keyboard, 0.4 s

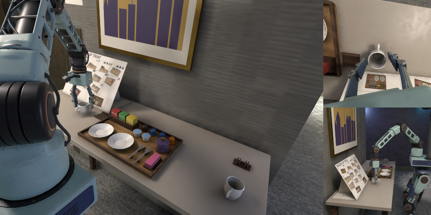R -371 469 850, 0 100 0, -99 0 16, 76. Base. Camera 521, 5 46 89, 99 -10 0

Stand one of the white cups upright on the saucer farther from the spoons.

> x25
